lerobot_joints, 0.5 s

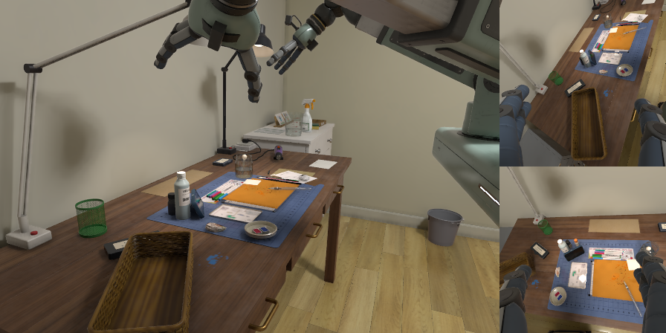R joints 26 115 58 23 -77 69, 611 -335 475, 70 9 -71, 1 -99 -12, 126, tips 0 -75 146, 12 74 147, -12 74 147. L joints 29 108 90 53 -95 -11, 588 251 453, 47 -65 -60, -88 -28 -38, 126, tips 0 75 145, 12 -74 147, -12 -74 147. Torso joints 687. Camera 377 754 462, 27 -92 -27, -96 -28 1
{"right_j1.pos": 25.7, "right_j2.pos": 115.1, "right_j3.pos": 58.4, "right_j4.pos": 23.5, "right_j5.pos": -76.6, "right_j6.pos": 69.0, "right_grip.pos": 100, "right_thumb_x.pos": 0.0, "right_thumb_y.pos": -74.9, "right_thumb_z.pos": 145.6, "right_index_x.pos": 11.5, "right_index_y.pos": 73.6, "right_index_z.pos": 146.8, "right_middle_x.pos": -11.5, "right_middle_y.pos": 73.6, "right_middle_z.pos": 146.8, "left_j1.pos": 29.4, "left_j2.pos": 107.6, "left_j3.pos": 89.9, "left_j4.pos": 52.9, "left_j5.pos": -95.5, "left_j6.pos": -10.8, "left_grip.pos": 100, "left_thumb_x.pos": 0.0, "left_thumb_y.pos": 75.2, "left_thumb_z.pos": 145.4, "left_index_x.pos": 11.5, "left_index_y.pos": -74.1, "left_index_z.pos": 146.5, "left_middle_x.pos": -11.5, "left_middle_y.pos": -74.1, "left_middle_z.pos": 146.5, "t1.pos": 686.5}

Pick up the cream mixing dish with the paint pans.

{"right_j1.pos": 23.1, "right_j2.pos": 112.2, "right_j3.pos": 43.4, "right_j4.pos": 21.6, "right_j5.pos": -74.4, "right_j6.pos": 69.4, "right_grip.pos": 94, "right_thumb_x.pos": 0.0, "right_thumb_y.pos": -67.8, "right_thumb_z.pos": 145.8, "right_index_x.pos": 11.5, "right_index_y.pos": 66.3, "right_index_z.pos": 147.0, "right_middle_x.pos": -11.5, "right_middle_y.pos": 66.3, "right_middle_z.pos": 147.0, "left_j1.pos": 29.4, "left_j2.pos": 107.6, "left_j3.pos": 90.0, "left_j4.pos": 52.9, "left_j5.pos": -95.5, "left_j6.pos": -10.8, "left_grip.pos": 100, "left_thumb_x.pos": 0.0, "left_thumb_y.pos": 75.2, "left_thumb_z.pos": 145.4, "left_index_x.pos": 11.5, "left_index_y.pos": -74.1, "left_index_z.pos": 146.5, "left_middle_x.pos": -11.5, "left_middle_y.pos": -74.1, "left_middle_z.pos": 146.5, "t1.pos": 686.5}
